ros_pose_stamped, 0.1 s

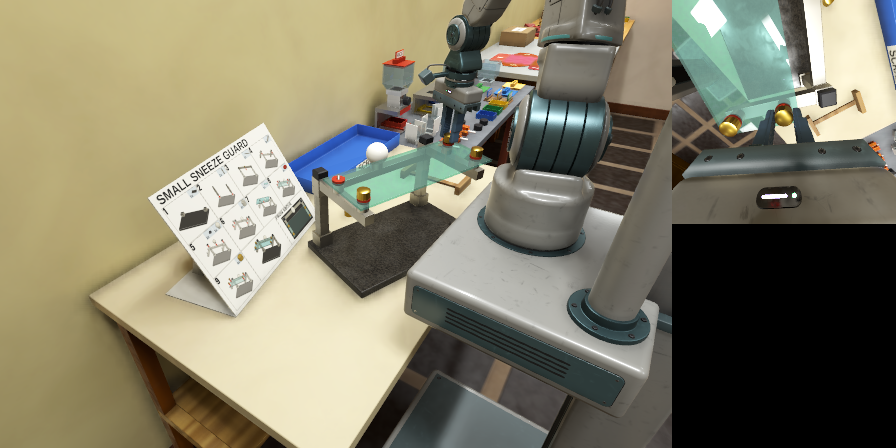R 323 -264 249, 4 -1 -100, 89 -45 4, 25. Base. Camera -33 638 630, 51 -65 -56, -80 -61 -2
pose: {position: {x: 0.3230, y: -0.2639, z: 0.2489}, orientation: {x: 0.853, y: 0.522, z: 0.016, w: 0.016}}
gripper: {position: 0.0251}
base: {forward: 0.0000, left: 0.0000, turn_left: 0.000}

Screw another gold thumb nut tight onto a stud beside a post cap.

pose: {position: {x: 0.3220, y: -0.2636, z: 0.2489}, orientation: {x: 0.954, y: 0.300, z: 0.015, w: 0.011}}
gripper: {position: 0.0005}
